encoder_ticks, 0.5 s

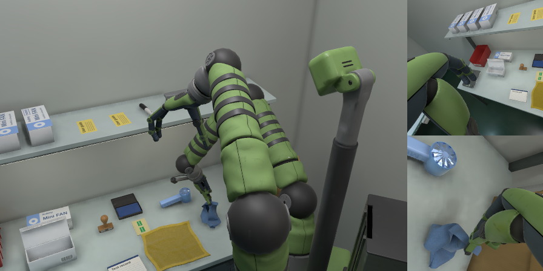R joints 38 41 19 112 -78 67 107, 435 -477 98, -50 13 -85, 18 -95 -25, 0, tips 16 35 146, 15 49 145, 6 36 68. L joints -61 4 4 90 -42 86 61, 362 -13 708, 0 0 -100, -100 0 0, 118, tips 15 27 141, 23 -110 144, 6 -110 144. Torso joints 533. Camera 14 813 1283, 28 -80 -53, -94 -34 1
2479,2514,2262,3326,1161,2806,3264,0,16,35,146,15,49,145,6,36,68,1358,2094,2091,3070,1573,3031,2737,118,15,27,141,23,-110,144,6,-110,144,533

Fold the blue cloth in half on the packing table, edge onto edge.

2533,2581,2257,3210,1163,2720,3192,0,15,46,145,16,38,140,7,36,66,1357,2094,2091,3069,1573,3032,2736,118,15,27,141,23,-110,144,6,-110,144,532
